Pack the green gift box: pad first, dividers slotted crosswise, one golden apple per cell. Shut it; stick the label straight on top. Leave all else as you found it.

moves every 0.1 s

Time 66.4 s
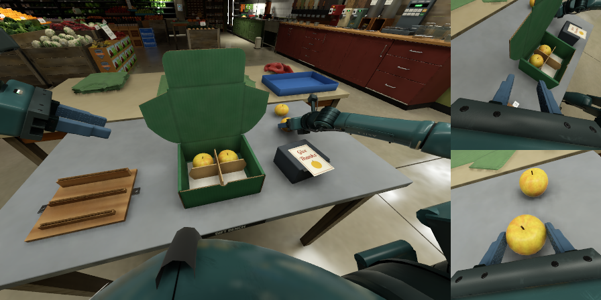C543 R572601400482561577597500524071e619546296 L438550322559567545561500421044e367536235 E487543

R500500499500500500495
hold
R500499500500500500495
R500495499
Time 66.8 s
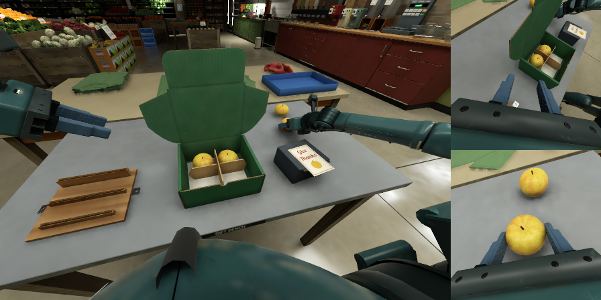C543 R571601400481561577597500524069e619546296 L438550322559567545561500421044e367536235 E487543

R500489496
R497481489498500497500
R492476480496499494500
R486475470493499490500
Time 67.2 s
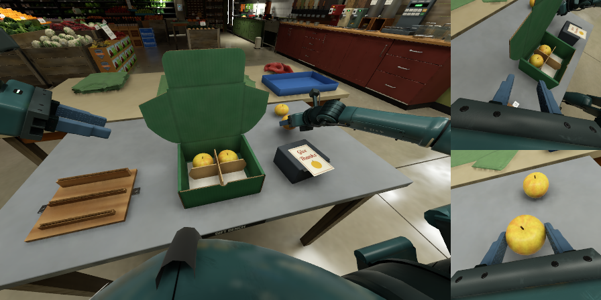C543 R570594395484564575597496524069e621543293 L438550322559567545561500421044e367536235 E487543

R481477462491499487500
R478478458489499485500
R478478457489498485500
R477478457489498485500
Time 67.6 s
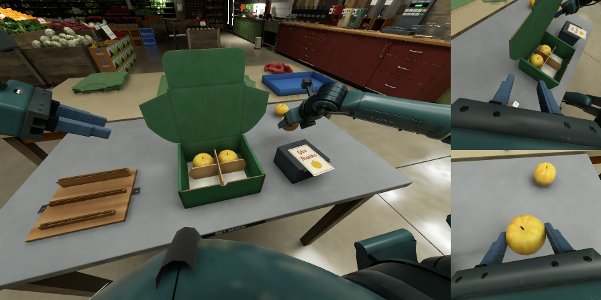C543 R561584378498576564594480528069e621539294 L438550322559567545561500421044e367536235 E487543

R475480457489499486500e486484518
R470482458489499489500e481480522
R466485460489498492500
R462489461490498495500
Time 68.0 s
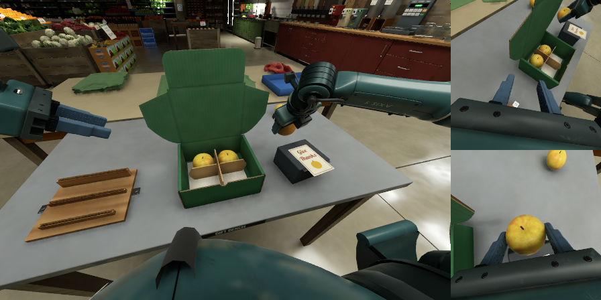C543 R549576360510585552589469534069e613532302 L438550322559567545561500421044e367536235 E487543

R459490462491499498500
R458490463491499499500
R457490463491499498500
R457490463491499498500e460480523
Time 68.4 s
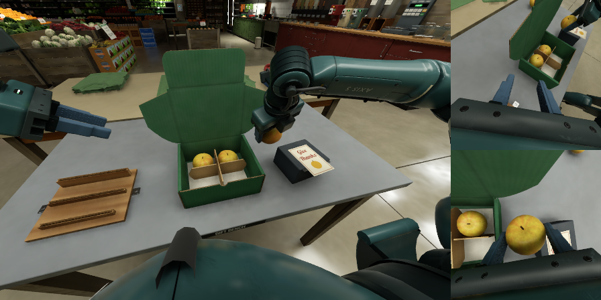C543 R532572343512591540587470540069e600526313 L438550322559567545561500421044e367536235 E487543

R457490463491499499500
R457491463491498499500
R456493465492497500500e456478512
R453499472494495503500e458480508
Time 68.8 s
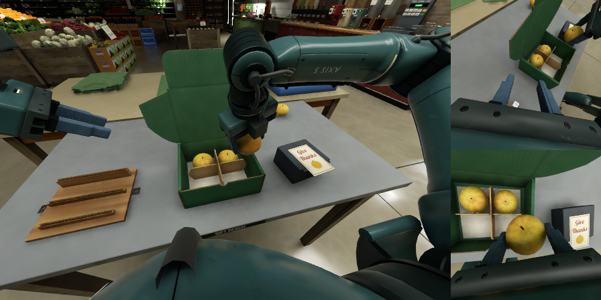C543 R513568327513595529585474546069e581517320 L438550322559567545561500421044e367536235 E487543

R451505480496492505500e461493509
R450511487497490508500e464504509
R451513492498489509500
R462511495499491508500
